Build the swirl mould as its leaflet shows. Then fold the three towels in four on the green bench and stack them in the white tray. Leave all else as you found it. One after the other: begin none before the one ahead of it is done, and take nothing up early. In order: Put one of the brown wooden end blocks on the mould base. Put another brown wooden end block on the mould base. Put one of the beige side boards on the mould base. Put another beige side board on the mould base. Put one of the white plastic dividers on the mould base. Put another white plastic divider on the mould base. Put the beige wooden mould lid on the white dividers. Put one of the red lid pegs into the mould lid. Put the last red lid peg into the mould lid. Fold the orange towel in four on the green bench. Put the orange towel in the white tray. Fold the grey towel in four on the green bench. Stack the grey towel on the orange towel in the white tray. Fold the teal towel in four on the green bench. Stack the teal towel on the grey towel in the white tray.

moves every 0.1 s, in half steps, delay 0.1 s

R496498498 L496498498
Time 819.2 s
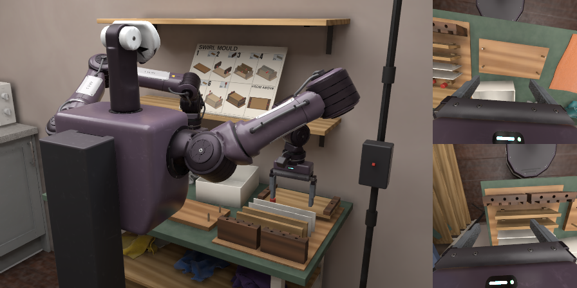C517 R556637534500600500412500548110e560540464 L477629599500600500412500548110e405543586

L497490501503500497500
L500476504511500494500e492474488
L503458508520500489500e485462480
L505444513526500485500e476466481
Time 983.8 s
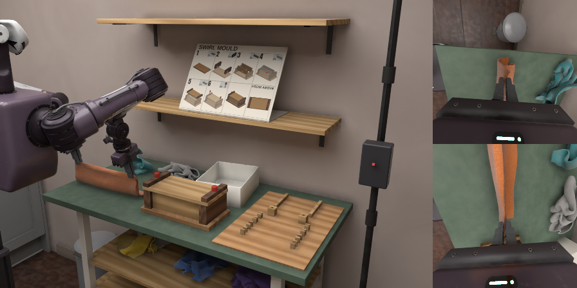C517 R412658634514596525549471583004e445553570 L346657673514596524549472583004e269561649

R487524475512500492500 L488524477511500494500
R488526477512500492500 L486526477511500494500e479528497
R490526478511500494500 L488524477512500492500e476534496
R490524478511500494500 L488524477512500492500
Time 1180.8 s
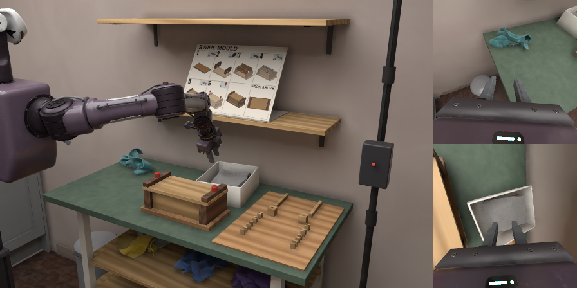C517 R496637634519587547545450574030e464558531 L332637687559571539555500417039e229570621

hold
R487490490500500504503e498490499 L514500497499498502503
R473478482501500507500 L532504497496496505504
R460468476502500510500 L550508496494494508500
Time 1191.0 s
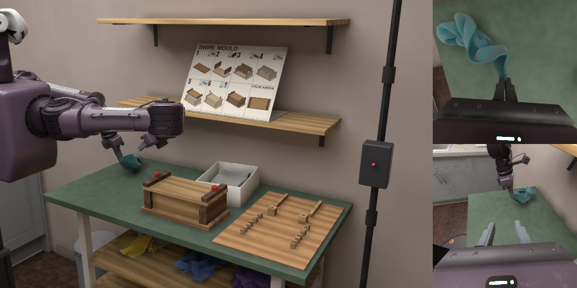C517 R428623628444558559566489574043e464566510 L391656680524595520563501422003e305565654

L463450471506528516500
L464448473503530514500
L463448475499530513500
L463448479500530511500
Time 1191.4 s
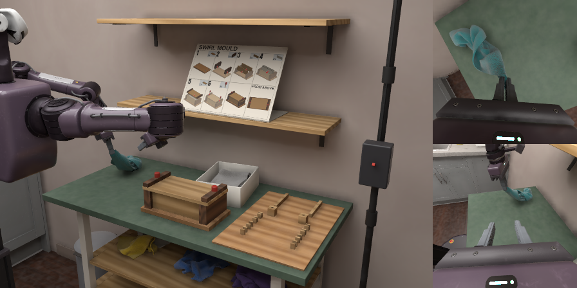C517 R428623628444557559566489574043e464566510 L384646675518596521547510412003e301556653

L465448480500532511500e484460491
Re501492507 L465448480499532513500
L465448480501532513500
L466448483500532511500
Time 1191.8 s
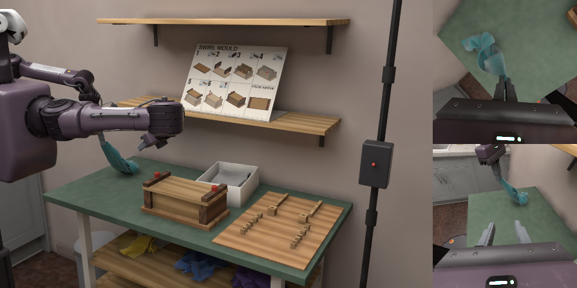C517 R428623628444558559566489574043e464565510 L376634670514598516523513404002e295547651

R496498498 L465450485500530511500e485460485
L463452484501530512500e489452480
L465452485501530512500e490454478
L464452487501530512500e492452474
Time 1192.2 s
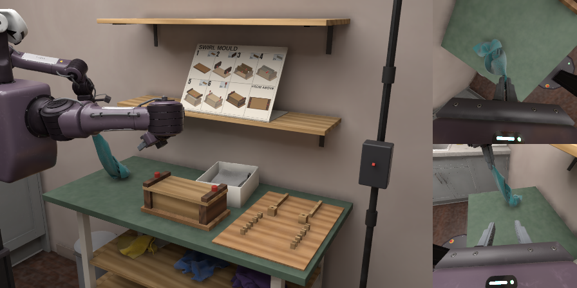C517 R428623628444558559566489574043e464565510 L368622667508599514495515401002e291538648

L464454488501532512500e492454474
L465454489501532512500e491462476
L465456491501530512500e492462473
L466460492501526512500e496462470
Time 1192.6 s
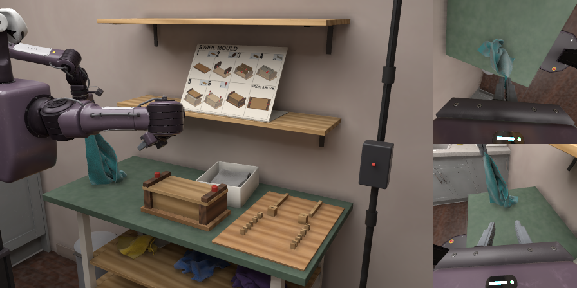C517 R428623628444558559566489574043e464565511 L361612664503599514470515406002e287528642

L472464494500524509500e497470477
L478474495499518506500
L484484497500512504500
L490492498
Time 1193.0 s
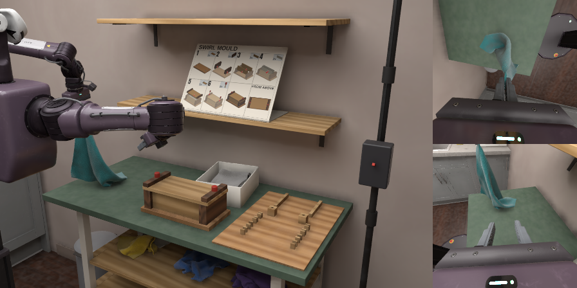C517 R428623628444558559566489574043e464565511 L356605663499599515455513412002e284521637

L496496498499502502500
hold
L496500498
hold
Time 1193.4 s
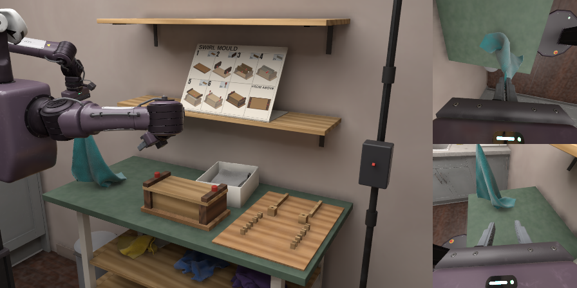C517 R428623628444558559566489574043e464565511 L355604663498599514453512413002e285520636

hold
hold
hold
hold
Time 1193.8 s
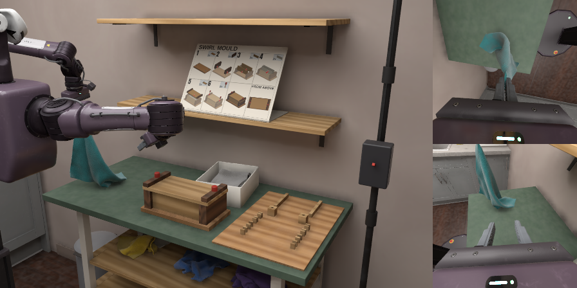C517 R428623628444558559566489574043e464565511 L355604663498599514453512412002e285520636

hold
hold
hold
hold
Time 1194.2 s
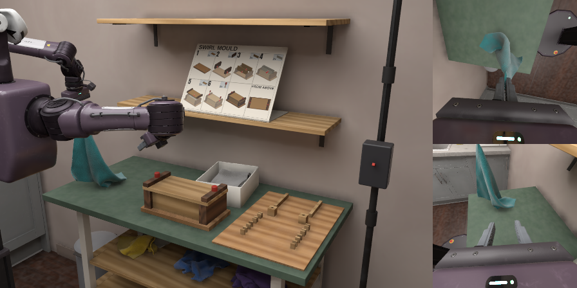C517 R428623628444558559566489574043e464565511 L355604663498599514453512412002e285520636

L496498498
R498500499 L496494498
Re502490510 L496486498e504488500
Re501482512 L498480499e504480500
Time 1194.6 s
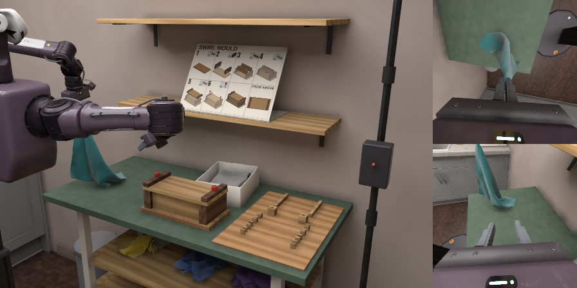C517 R428623628444558559566489574043e464565511 L355604663498599514453512412002e284520636

Re503478512 L498478499e505476502
Re503478512 L496474498e504474502
Re503474514 L496468498e504470502
Re504472517 L496464498e504468502
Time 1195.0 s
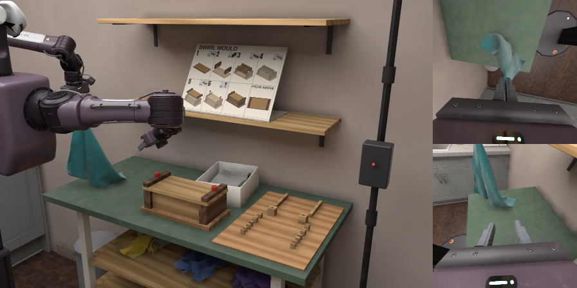C517 R428623628443558559566489574043e464561512 L355598663498599514453512412002e285515636

Re504470517 L496462498e504464502
R496500498e503468519 L496460498e504462502
Re503468519 L496458498e504462502
Re503470519 L496458498e504462502
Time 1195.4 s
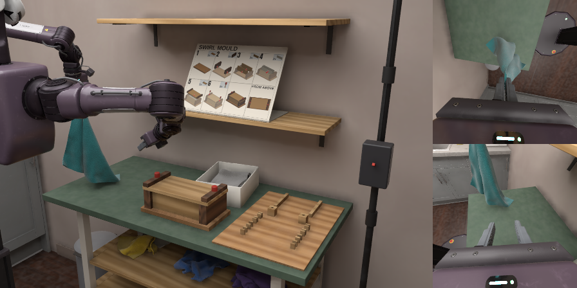C517 R428623628443558559566489574043e464554514 L355589663498599514453512412002e284507636

Re502470521 L496458498e504462502
Re502470521 L498458499e505462502
Re502470521 L498460499e505462502
Re502470521 L496464498e505462502
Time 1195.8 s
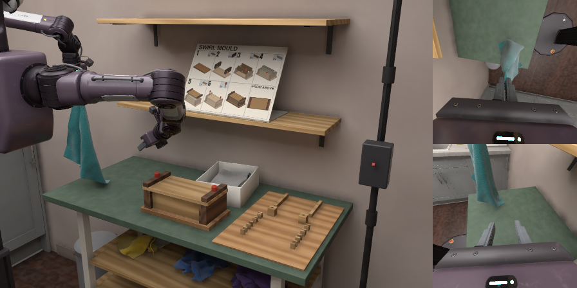C517 R428623628443558559566489574043e465547517 L355580663498599514453512412002e284498636

Re502474521 L496468498e504466502
Re501480518 L496472498e504472502
Re500484515 L496476498e504478502
R498496499e501488513 L496480498e504482502
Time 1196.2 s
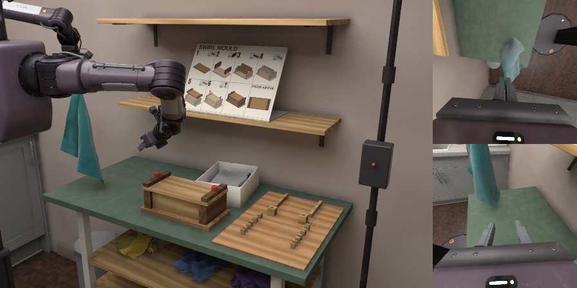C517 R428623628443557559566489574043e465541520 L355573663498599514453512412002e284490636

Re500492511 L496486498e504488502
R496496498 L496492498
hold
hold
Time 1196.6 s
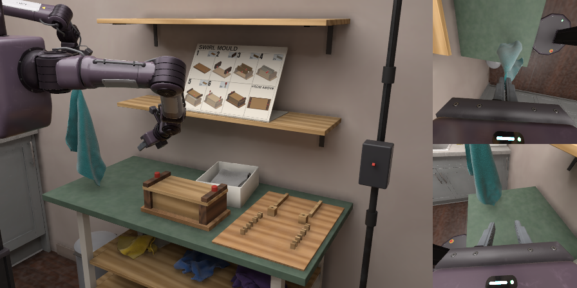C517 R428623628443558559566489574043e465539522 L355571663498599514453512412002e284487636

hold
hold
hold
hold
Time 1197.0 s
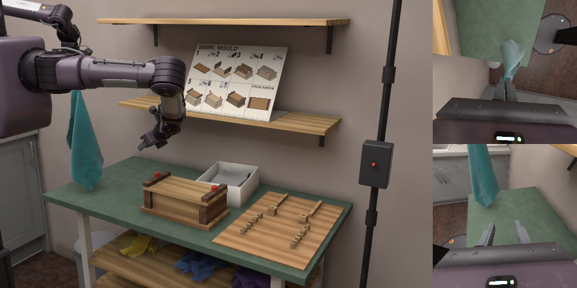C517 R428623628444558559566489574043e465539521 L355571663498599514453512412002e284487636

hold
hold
hold
hold
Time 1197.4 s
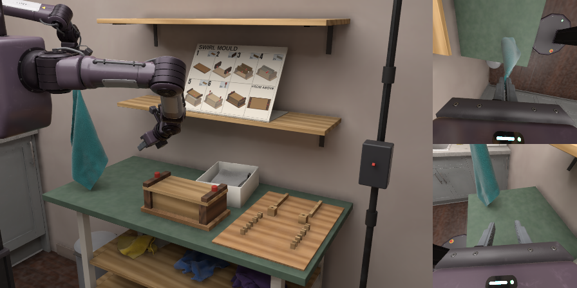C517 R428623628444558559566489574043e465539521 L355571663498599514453512412002e285487636

hold
hold
hold
hold
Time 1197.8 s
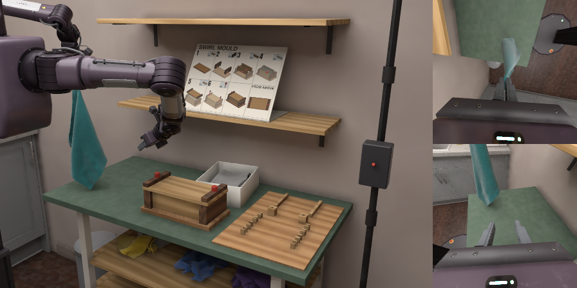C517 R428623628444558559566489574043e465539521 L355571663498599514453512412002e285487636

hold
hold
hold
hold
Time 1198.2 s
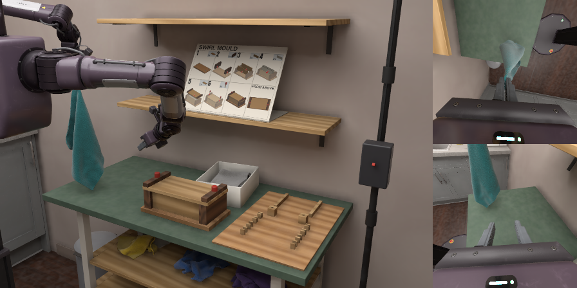C517 R428623628444558559566489574043e465539521 L355571663498599514453512412002e285487636

hold
hold
hold
hold
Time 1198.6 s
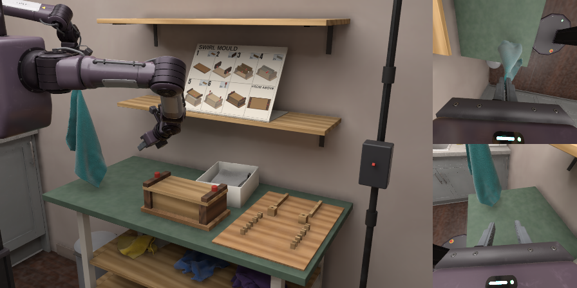C517 R428623628444558559566489574043e465539521 L355571663498599514453512412002e285487636

hold
hold
hold
hold
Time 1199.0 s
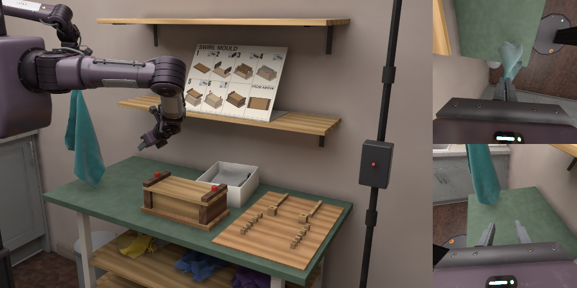C517 R428623628444558559566489574043e465539521 L355571663498599514453512412002e285487636

hold
hold
hold
hold
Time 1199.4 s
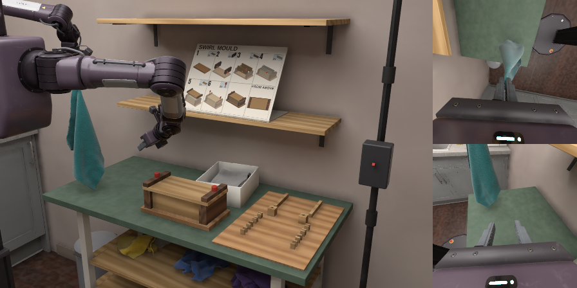C517 R428623628444558559566489574043e465539521 L355571663498599514453512412002e285487636

hold
hold
hold
hold
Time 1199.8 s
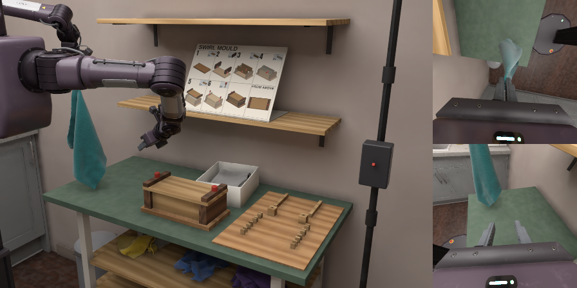C517 R428623628444558559566489574043e465539521 L355571663498599514453512412002e285487636

hold
hold
hold
hold
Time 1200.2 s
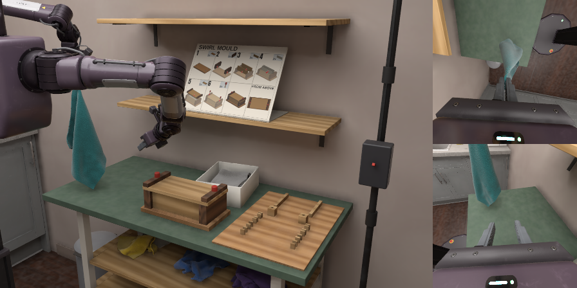C517 R428623628444558559566489574043e465539521 L355571663498599514453512412002e285487636

hold
hold
hold
hold
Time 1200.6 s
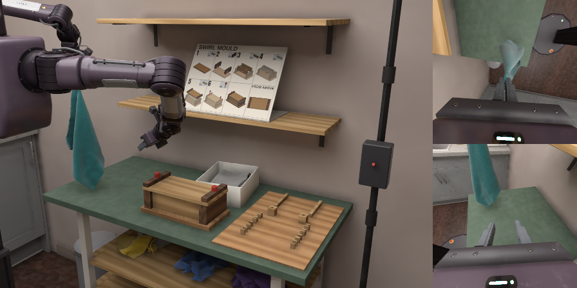C517 R428623628444558559566489574043e465539521 L355571663498599514453512412002e284487636

hold
hold
hold
hold
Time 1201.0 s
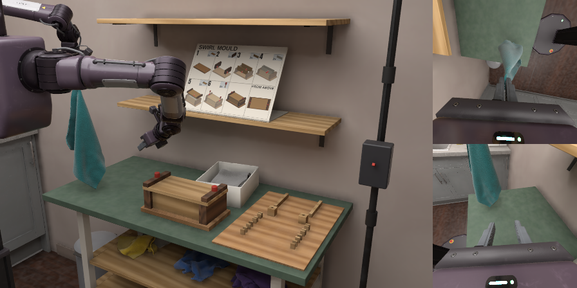C517 R428623628444558559566489574043e465539521 L355571663498599514453512412002e284487636

hold
hold
hold
hold
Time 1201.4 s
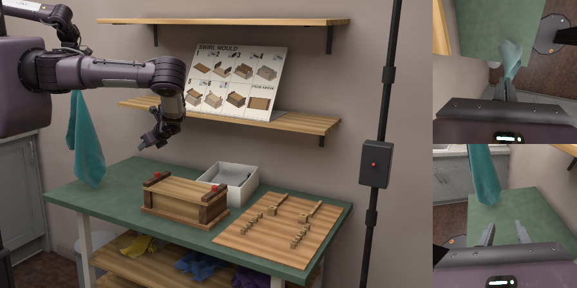C517 R428623628444558559566489574043e465539521 L355571663498599514453512412002e284487636

hold
hold
hold
hold
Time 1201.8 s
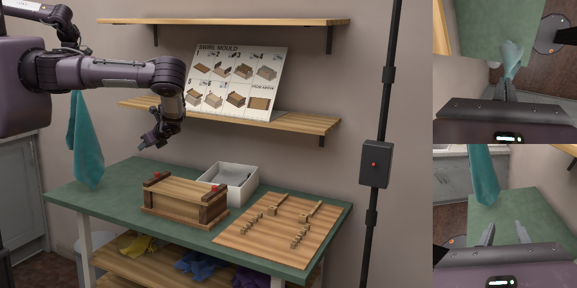C517 R428623628444558559566489574043e465539521 L355571663498599514453512412002e284487636

hold
hold
hold
hold
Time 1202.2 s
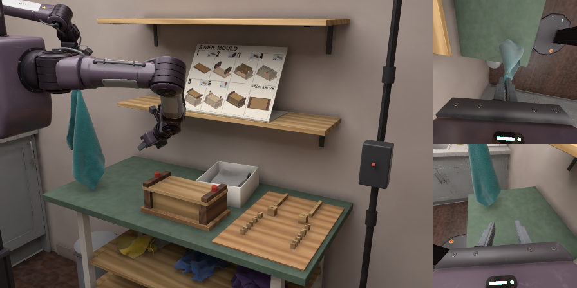C517 R428623628444558559566489574043e465539521 L355571663498599514453512412002e284487636

hold
hold
hold
hold
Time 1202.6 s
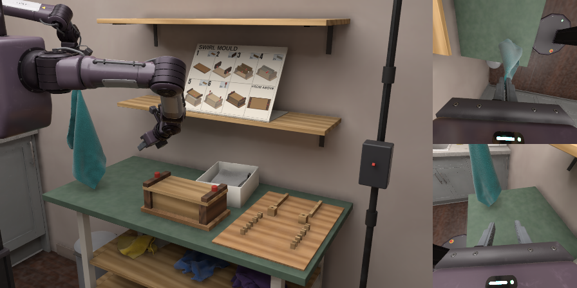C517 R428623628444558559566489574043e465539521 L355571663498599514453512412002e284487636

hold
hold
hold
hold
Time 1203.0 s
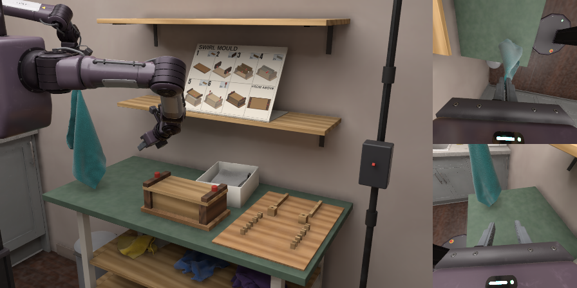C517 R428623628444558559566489574043e465539521 L355571663498599514453512412002e284487636

hold
hold
hold
hold
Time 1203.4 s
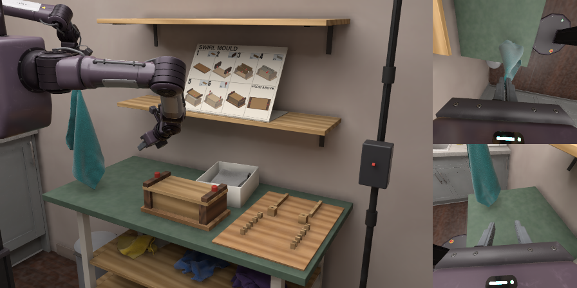C517 R428623628444558559566489574043e465539521 L355571663498599514453512412002e284487636

hold
hold
hold
hold
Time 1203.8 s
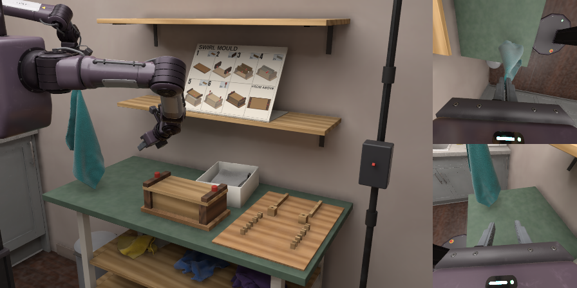C517 R428623628444558559566489574043e465539521 L355571663498599514453512412002e284487636

hold
hold
hold
hold
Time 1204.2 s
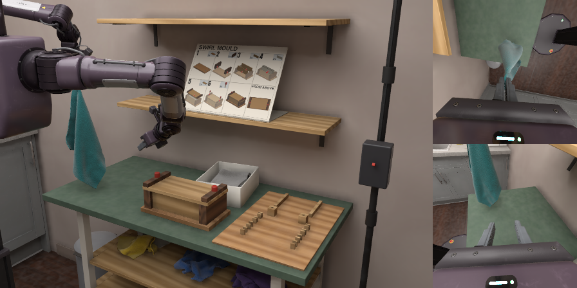C517 R428623628444558559566489574043e465539521 L355571663498599514453512412002e284487636

hold
hold
hold
hold
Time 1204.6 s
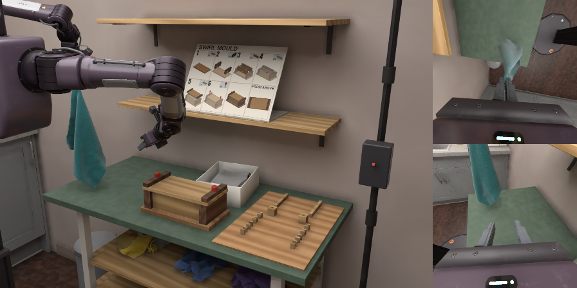C517 R428623628444558559566489574043e465539521 L355571663498599514453512412002e284487636

hold
hold
hold
hold
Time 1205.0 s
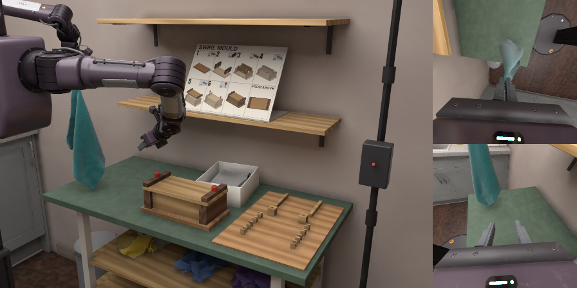C517 R428623628444558559566489574043e465539521 L355571663498599514453512412002e284487636

hold
hold
L496496498501492498500
L496494498500482496500
L496492498500474496500e508490492
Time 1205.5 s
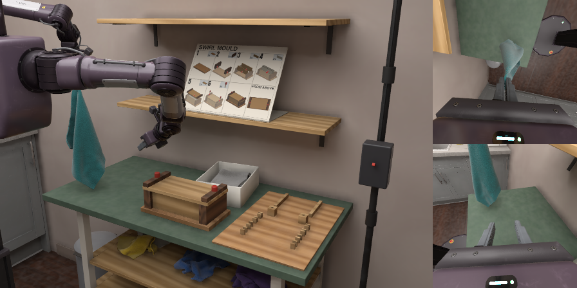C517 R428623628444558559566489574043e465539521 L355571663499599514457512410002e284487636

L498492499498466495500e511486490
L499490497498464495500
L496490498498462495500
L496492498498462495500
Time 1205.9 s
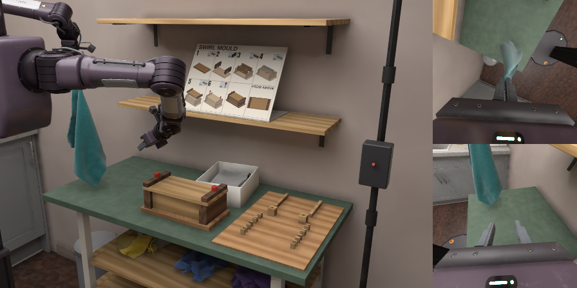C517 R428623628444557559566489574043e465539521 L356569663499599513482512402002e285485634

L498492499498462495500
L497492501498462495500e507492494
L496492498498464495500e505488489
L497490497498464495500e502496496
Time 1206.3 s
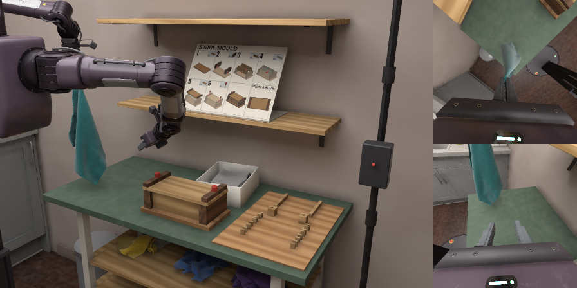C517 R428623628444558559566489574043e465539522 L356568663499599511508511401002e285485634

L496490498499462493500
L496492500499462493500
L496494500498464495500
L498494499498464495500e507494494
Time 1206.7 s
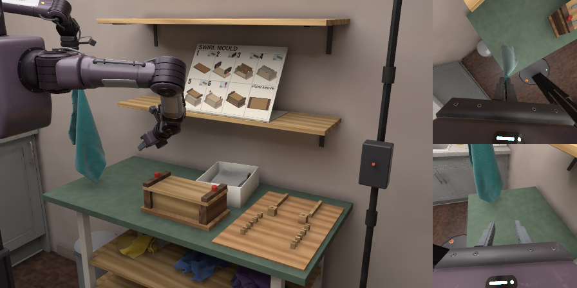C517 R428623628444557559566489574043e465539521 L356566663501600509540508409002e283485634

L498494499498462495500
L497492497498462495500e501498498
L497494497498464495500
L496496498498464495500
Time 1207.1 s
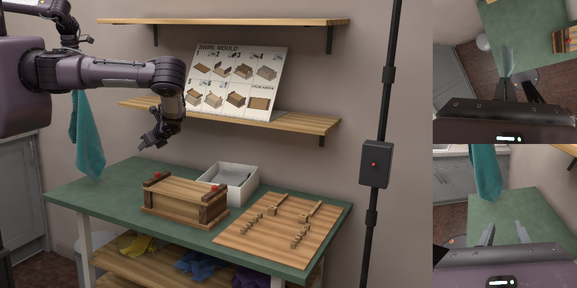C517 R428623628444558559566489574043e465539521 L356565663502600508565505424002e283485633

L496496500501462494500
L496494500501462494500
L495494498500464496500e502494496
L497494497500464496500e505486489
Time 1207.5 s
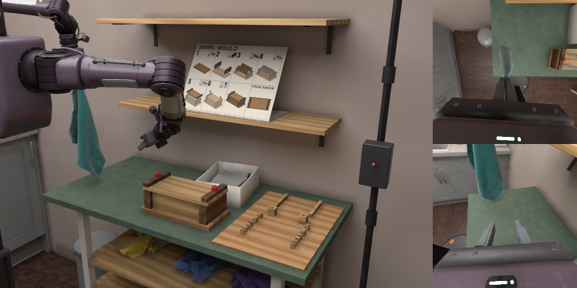C517 R428623628444558559566489574043e465539521 L356564663504600509582502443002e281486635

L497494497500462496500
L497494497498462495500
L496496498498464495500
L496496500500464496500
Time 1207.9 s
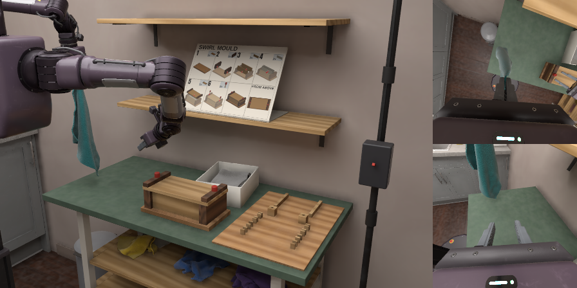C517 R428623628444557559566489574043e465539522 L356563663504599509595499468002e281485633

L496496500500462496500
L496496498501462494500e501498498
L497496497501464494500e503488488
L497496497500464496500
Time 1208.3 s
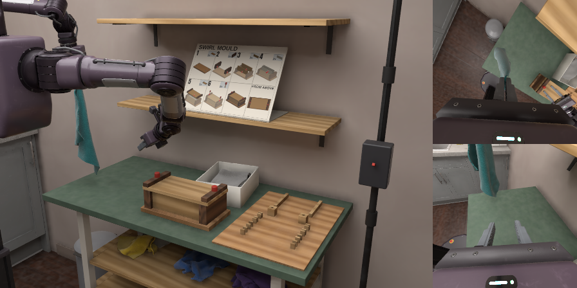C517 R428623628444558559566489574043e465539522 L356562664505599510600495497002e280486634

L496496498498462495500
L498498499498462495500
L497498501498464495500e505500502
L496498498498464495500
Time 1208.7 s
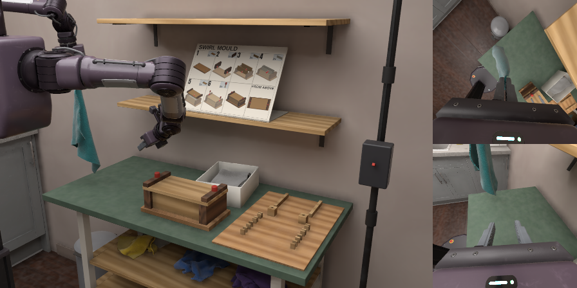C517 R428623628444558559566489574043e465539521 L356562663506599511595491529002e279486634

L495498496497462497500
L497498497497462497500e509494495
L498496499498462495500
L496496498500464496500e505498498
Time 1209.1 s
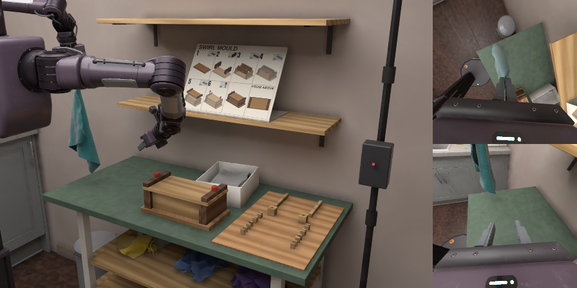C517 R428623628444558559566489574043e465539522 L356562663506599511583489555002e279485633

L496498498497464497500
L496498498497462497500
L496500500498462495500
L496498498498464495500e504498502
